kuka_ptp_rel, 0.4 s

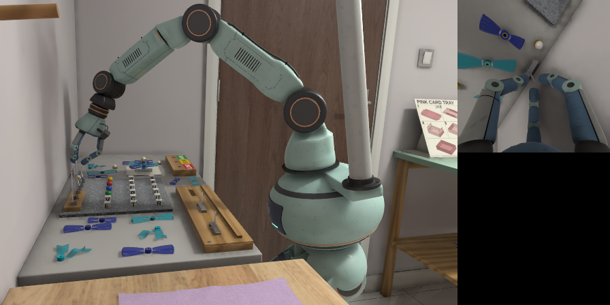R joints 19 37 80 24 33 -43, 625 -176 52, 38 5 -92, 91 12 39, 20, tips 0 -18 147, 16 9 147, -15 9 146. Torso joints 177. Base. Camera 333 1022 314, -15 -97 -19, -99 14 4

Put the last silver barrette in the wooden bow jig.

PTP_REL {A1 -0.09, A2 1.08, A3 -0.35, A4 0.38, A5 -0.70, A6 -0.41}
